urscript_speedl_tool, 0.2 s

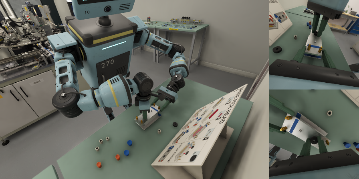R 10 512 453, 0 100 0, -1 0 -100, 24. L 87 526 520, -69 37 -62, -66 0 75, 54. Base. Camera 1424, -5 60 80, 100 9 0

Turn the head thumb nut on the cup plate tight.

speedl(in_tool([0.000, 0.000, 0.000, -0.03, -0.01, 2.19]), a=5) # right
rq_move(255) # right
speedl(in_tool([0.000, 0.000, 0.000, 0.00, 0.00, 0.00]), a=5) # left
rq_move(153) # left
set_base([0.000, 0.000, 0.00])
